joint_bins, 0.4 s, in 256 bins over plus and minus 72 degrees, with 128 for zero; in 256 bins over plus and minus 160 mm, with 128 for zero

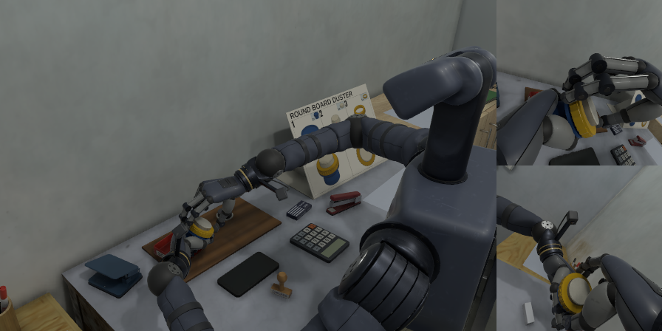R joints 72 39 -83 111 49 -26 23, 539 33 969, 33 40 -85, 38 77 51, 75, tips 15 2 124, 24 92 126, 6 92 125, -10 40 65, -21 39 59. L joints 27 24 -27 93 90 -53 23, 533 7 921, -32 -90 -31, -94 33 1, 0, tips 16 -46 120, 24 -56 122, 5 -41 118, -10 -44 56, -22 -42 51. Torso joints 663. Camera -23 788 1678, 43 -75 -50, -86 -51 1

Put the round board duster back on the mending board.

155 126 97 121 176 150 81 200 128 128 128 128 128 128 128 128 128 128 128 128 128 128 129 131 128 127 125 131 122 127 0 128 128 128 128 128 128 128 128 128 128 128 128 128 128 128 128
